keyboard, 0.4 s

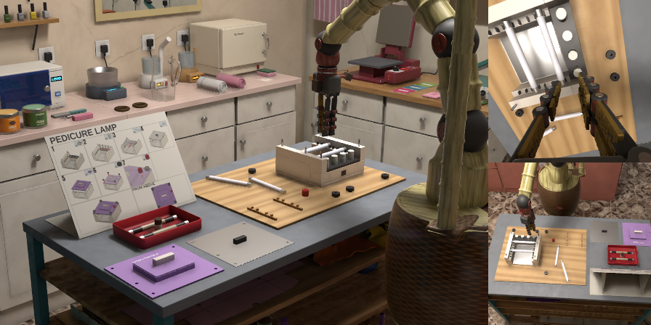R 262 650 2312, -1 100 1, 48 1 -88, 29. Base. Camera 844, 0 31 95, 100 0 0

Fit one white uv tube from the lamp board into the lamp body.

> a97 f31 s29 e35
